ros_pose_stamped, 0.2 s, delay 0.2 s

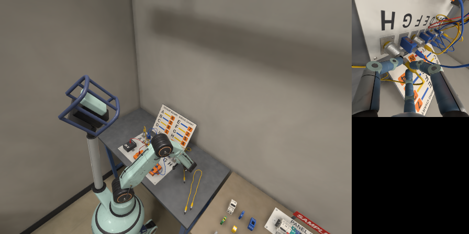R 464 9 89, 31 78 -53, 18 50 85, 18, tips 0 -27 146, 6 3 144, -17 6 147. Base. Camera -209 -497 1191, 60 48 -64, 67 -74 7
pose: {position: {x: 0.4643, y: 0.0093, z: 0.0894}, orientation: {x: 0.156, y: 0.862, z: 0.473, w: 0.097}}
gripper: {position: 0.0183}
thumb: {thumb_x: 0.0000, thumb_y: -0.0267, thumb_z: 0.1462}
index: {index_x: 0.0062, index_y: 0.0031, index_z: 0.1439}
middle: {middle_x: -0.0168, middle_y: 0.0057, middle_z: 0.1472}
base: {forward: 0.0000, left: 0.0000, turn_left: 0.000}

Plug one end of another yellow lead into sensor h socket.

pose: {position: {x: 0.4641, y: 0.0093, z: 0.0849}, orientation: {x: 0.157, y: 0.862, z: 0.472, w: 0.096}}
gripper: {position: 0.0037}
thumb: {thumb_x: 0.0000, thumb_y: -0.0268, thumb_z: 0.1463}
index: {index_x: -0.0082, index_y: 0.0007, index_z: 0.1358}
middle: {middle_x: -0.0019, middle_y: 0.0022, middle_z: 0.1411}
